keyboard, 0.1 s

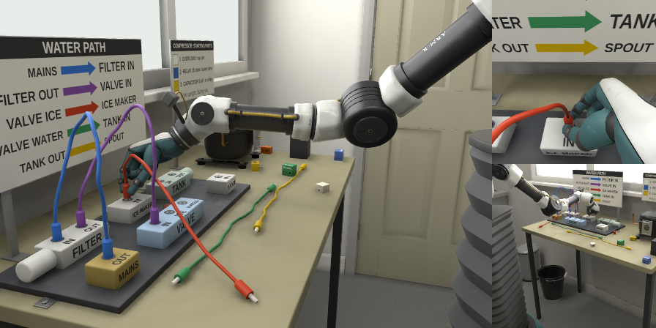R -236 283 861, -35 79 -50, -83 -2 55, 0, tips 17 36 124, 16 59 125, 6 45 63, -10 43 56, -22 42 51. Base. Camera 353, 0 26 97, 100 0 0

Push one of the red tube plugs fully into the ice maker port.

> d1 f2 s1 x1
